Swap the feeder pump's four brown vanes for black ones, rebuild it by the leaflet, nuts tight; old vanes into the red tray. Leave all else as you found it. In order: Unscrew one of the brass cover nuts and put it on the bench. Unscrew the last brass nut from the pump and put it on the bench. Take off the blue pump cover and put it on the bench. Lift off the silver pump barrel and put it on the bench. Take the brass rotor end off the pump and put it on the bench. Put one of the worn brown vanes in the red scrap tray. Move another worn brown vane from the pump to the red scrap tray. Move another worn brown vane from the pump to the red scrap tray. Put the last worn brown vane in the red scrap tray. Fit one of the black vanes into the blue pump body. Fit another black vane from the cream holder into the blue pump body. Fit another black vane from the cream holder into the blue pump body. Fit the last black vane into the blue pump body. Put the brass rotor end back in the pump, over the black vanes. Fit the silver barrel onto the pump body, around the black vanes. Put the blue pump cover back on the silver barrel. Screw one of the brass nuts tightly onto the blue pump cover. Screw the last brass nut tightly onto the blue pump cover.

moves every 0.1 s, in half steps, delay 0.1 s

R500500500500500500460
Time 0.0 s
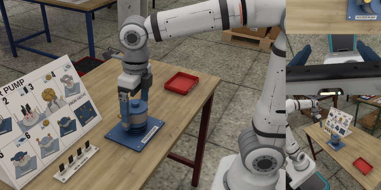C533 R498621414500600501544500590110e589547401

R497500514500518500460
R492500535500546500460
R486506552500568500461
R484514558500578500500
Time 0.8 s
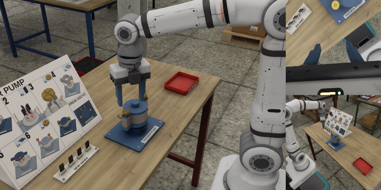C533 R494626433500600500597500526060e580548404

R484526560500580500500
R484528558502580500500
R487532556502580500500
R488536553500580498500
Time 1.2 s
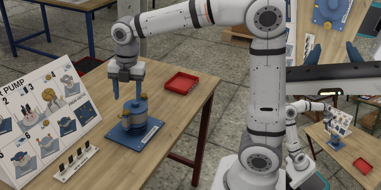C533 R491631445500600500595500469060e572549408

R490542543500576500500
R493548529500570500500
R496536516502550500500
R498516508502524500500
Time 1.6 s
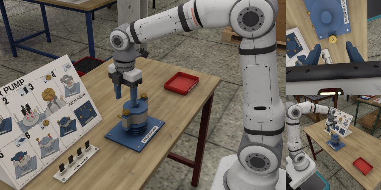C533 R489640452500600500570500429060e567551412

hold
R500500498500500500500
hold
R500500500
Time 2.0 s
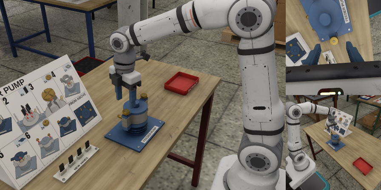C533 R489641452500600500568500427060e566551412

hold
hold
hold
R500512498500514500478
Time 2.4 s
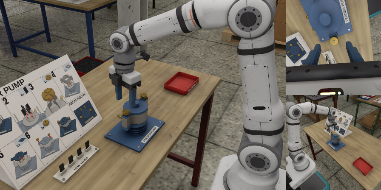C533 R489640452500600500568500427060e567551412

R500524498500528500500
R500532498500536500500
R500534498502534500500
R502536499502520500500
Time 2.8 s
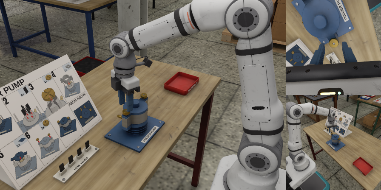C533 R489646452500600500551501414038e565551413

R502536499
R500526500
R500516500500500500500
hold
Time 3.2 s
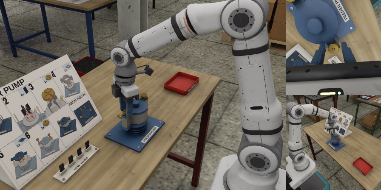C533 R489652451500600501548501412038e563552414

hold
R500500500500500500462
hold
hold
hold
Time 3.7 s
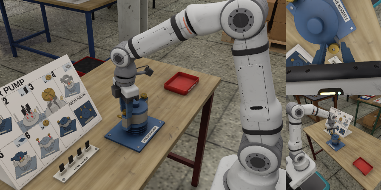C533 R489652451500600501548501412025e563552414

hold
hold
R500500500500494500500
R500500500500458500500
R500500500500416500500
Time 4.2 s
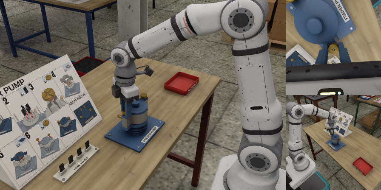C533 R489652451500600501552501414024e563552414

R500500500500394500500
R500500500500390500500
R500500500500390500500
R502500499500390500500
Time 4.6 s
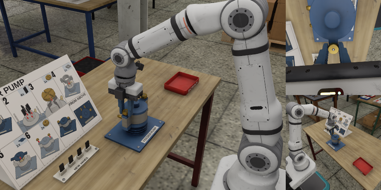C533 R489652451500600501596501471023e563552414

R502500499500390498500
R502500499500390498500
R502500499500388498500
R502500499499388498500
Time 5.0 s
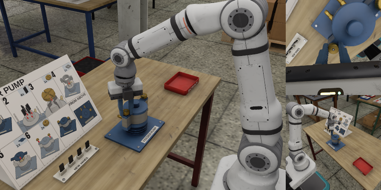C533 R489652451500600501588500547023e563552414

R502502499499390498500
R504502499500390498500
R504502501500390500500
R504502501500390500500
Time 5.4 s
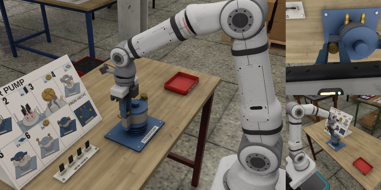C533 R488652451500600501529499596023e563552414

R504502501500390498500
R504502501500388498500
R504502501500388498500
R504502501500390500500
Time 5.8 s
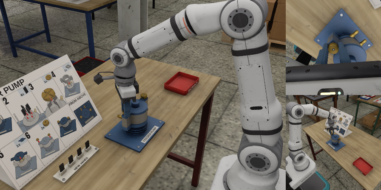C533 R489652451500600501452499588023e563552414

R503502503500390500500
R503502503500390498500
R503502503500390498500
R503502503500390500500
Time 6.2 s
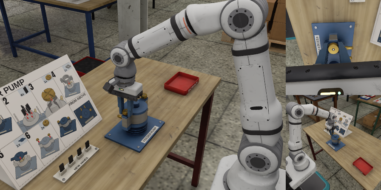C533 R489652451500600500404500529023e563552414

R501502502500390500500
R501502502500390500500
R501502502500388500500
R501502502500396500510
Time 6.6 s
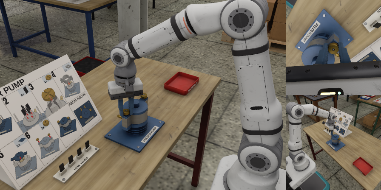C533 R489652451500600500412500453023e563552414

R501502502500434500500
R501502502500474500500
hold
hold
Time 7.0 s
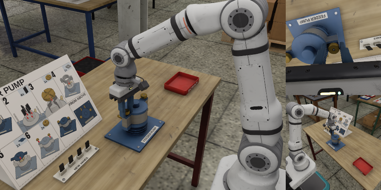C533 R489652451500600500437500422033e563552414

R500500500500500500500
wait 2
R498500500500546500500
R498500500500594500500
R500500500500616500500
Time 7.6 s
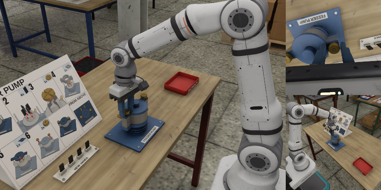C533 R489652451500600500423500437033e563552414

R502500500502618500500
R500500500500618500500
R500500500500618500500
R500500502500618500500
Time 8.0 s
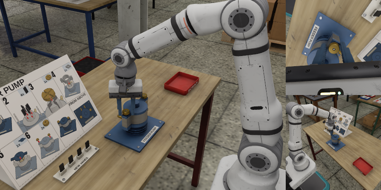C533 R489652451500600500401500515033e563552414

R500500500500618500500
R500500500500618500500
R500500500500618500500
R500500500500618500500
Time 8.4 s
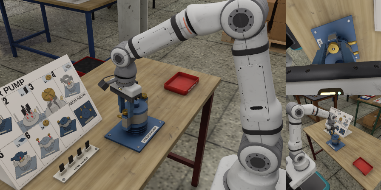C533 R489652451500600501445499584033e563552414

R502500499500618498500
R502500499500618500500
R500500498500618500500
R500500498498618500500
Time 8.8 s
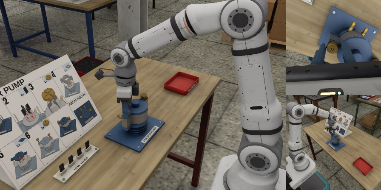C533 R489652452500600501525499597034e563552414

R498502500498616500500
R500500500500618500500
R502500499500618500500
R502500499500618500500
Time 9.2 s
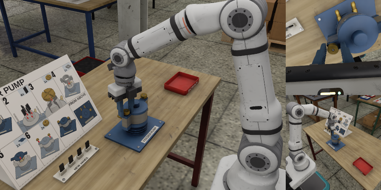C533 R489652451500600501589500546033e563552414

R502500500500618500500
R500500500500618500500
R500500500500618500500
R500500500500618500500
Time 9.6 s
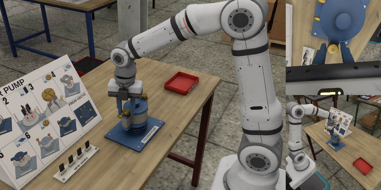C533 R489652451500600501594500465033e563552414

R500500500500618500500
R500500500500618500500
R500500500502618500500
R502500500502618500500
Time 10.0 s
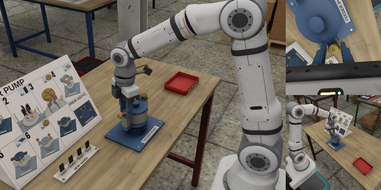C533 R489652451500600500537500407036e563552414

R502500499500610500500
R500500498500570500500
R500502500500528500467
hold
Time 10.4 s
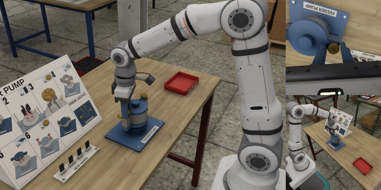C533 R489652451500600501475501403033e563552414

hold
hold
hold
hold
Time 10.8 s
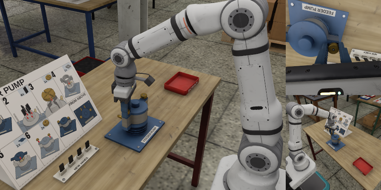C533 R489652451500600501475501403025e563552414

R500500502500476500500
R500500502500430500500
R500500502500396500500
R500500500500384500500
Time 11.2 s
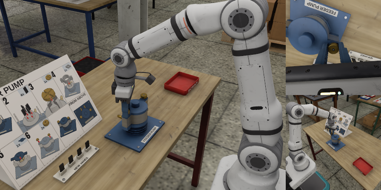C533 R489652451500600501505501400025e563552414

R500500500500382500500
R500500500500382500500
R500502500500382500500
R500502500500382500500
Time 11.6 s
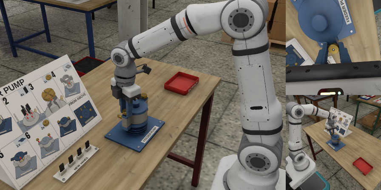C533 R489652451500600501578501437025e563552414

R502502500500382498500
R502502500500382498500
R502502499500382498500
R502502499500382498500
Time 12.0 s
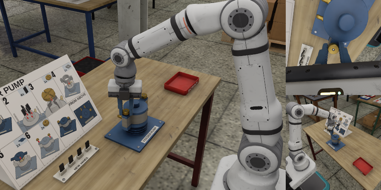C533 R489652451500600501599500515025e563552414

R502502499500382498500
R502502499500382498500
R502502499500382498500
R504502501500382498500
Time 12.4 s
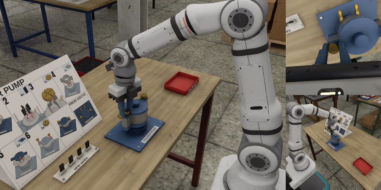C533 R489652451499600501555500584025e563552414

R504502501500382498500
R504502501500382498500
R504502501500382498500
R504502501500382498500
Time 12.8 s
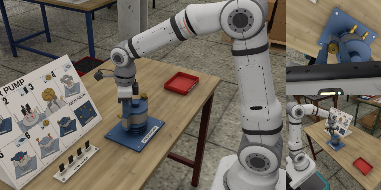C533 R489652451500600500474500597025e563552414

R504502501500382500500
R504502501500382500500
R503502503500382500500
R503502503500382500500
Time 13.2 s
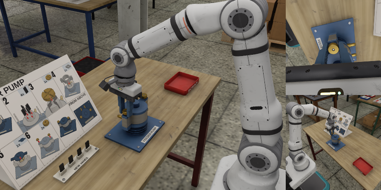C533 R489652451500600500411500546025e563552414

R503502503502382500500
R501502502502382500500
R501502502500382500500
R501502502500382500500
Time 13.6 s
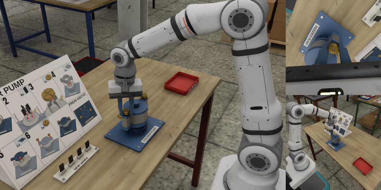C533 R489652451500600500407500464025e563552414

R501502502500408500510
R501502502500452500508
R500502502500486500500
R500500500
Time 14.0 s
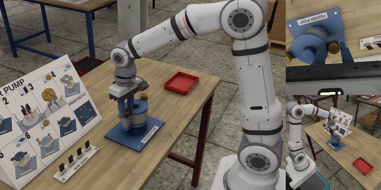C533 R489652451500600501437501422033e563552414

hold
hold
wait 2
R500498500500516500500
R500498500500538500500
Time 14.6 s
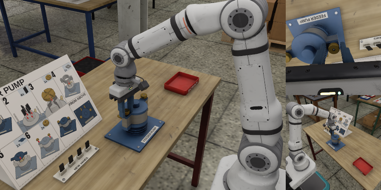C533 R489652451500600501434501425033e563552414

R500498500500570500500
R500498500500596500500
R500498500500610500500
R500500500502614500500
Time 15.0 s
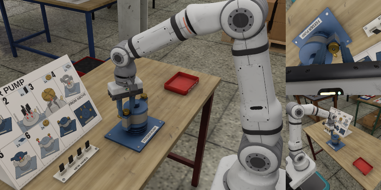C533 R489652451500600500403500476033e563552414

R500500500502616500500
R500500500500616500500
R500500500500614500500
R500500500500614500500
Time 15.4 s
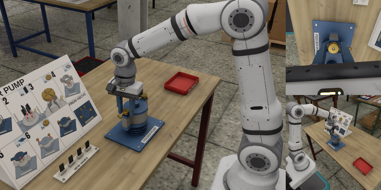C533 R489652451500600501416499555033e563552414

R500500498500614500500
R502500500500616500500
R502500500500616500500
R500500500500614500500
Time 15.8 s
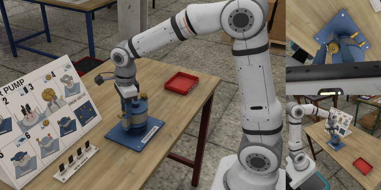C533 R489652451500600501483499598033e563552414

R500500500500614500500
R500500500500614500500
R500498500500616500500
R500498500500616500500
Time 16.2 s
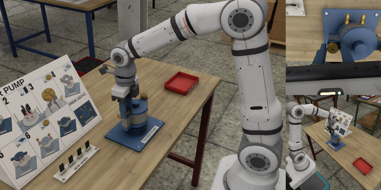C533 R489652451500600501560499580033e563552414

R500500500500614500500
R500500500500614500500
R500500500502614500500
R500500500502614500500
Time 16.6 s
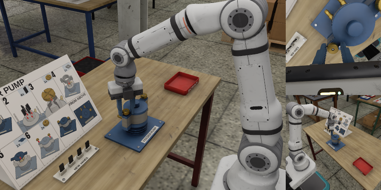C533 R489652451500600501599500512033e563552414

R500500498500614500500
R500500500500616502500
R500500500500616500500
R500498500500614500500
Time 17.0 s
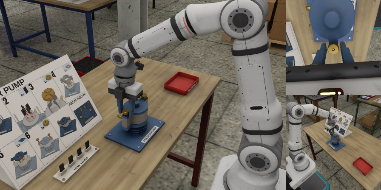C533 R489652451500600501576500435033e563552414

R500500500500614500500
R500500500502616500500
R502500500502616500500
R500498500500606500500
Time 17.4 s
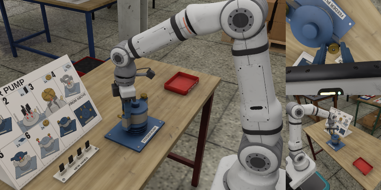C533 R489652451500600501505501400033e563552414

R500500500500568500500
R500500500500528500500
hold
R500498500500500500467
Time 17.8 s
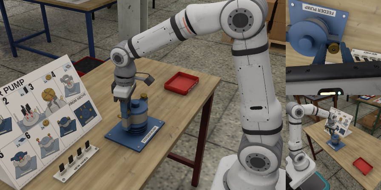C533 R489652451500600501474501403033e563552414

hold
hold
hold
hold
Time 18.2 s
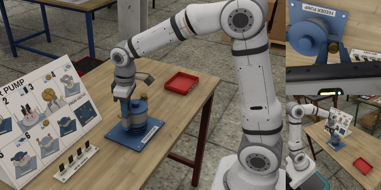C533 R489652451500600501475501403024e563552414

hold
R502500500500492500500
R502500500500454500500
R502500500500410500500
R502500500500386500500
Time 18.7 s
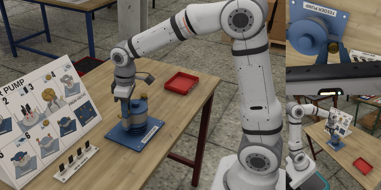C533 R489652451500600501495501400024e563552414

R502500500500382500500
R502500500500382500500
R502500500500380500500
R502500500500380500500
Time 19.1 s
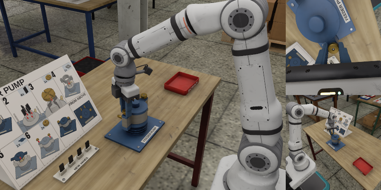C533 R489652451500600501570501429024e563552414

R502500500500380500500
R502500500500382500500
R502500500500382500500
R502500500500380500500
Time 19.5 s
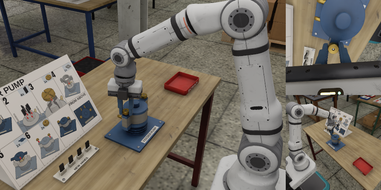C533 R489652451500600501600500504024e563552414

R502500500500380498500
R502500500500380498500
R502500500500382498500
R502502500500382498500
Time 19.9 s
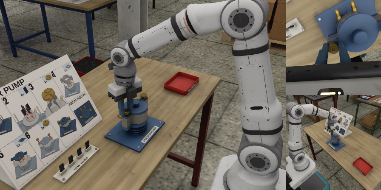C533 R489652451499600501563500577024e563552414

R502502500500382498500
R502502500500380498500
R504502501500380498500
R504502501500380500500
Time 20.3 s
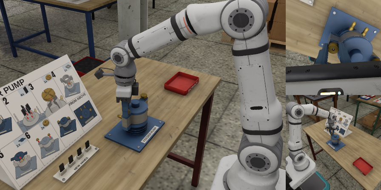C533 R489652451500600501485499599024e563552414

R504502501500382500500
R504502501500382498500
R502502500500382498500
R502502500500380498500
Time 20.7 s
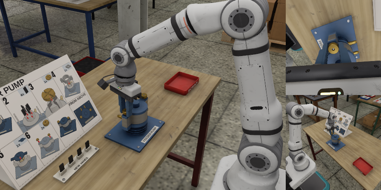C533 R489652451500600501417499555024e563552414

R502502500500380500500
R502502500500382500500
R502502500500382498500
R501502502500382500500
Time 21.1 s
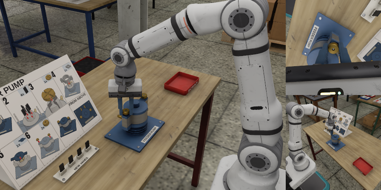C533 R489652451500600501403500475024e563552414

R501502502500388500510
R502502500500428500509
R502502500500470498500
R500500500
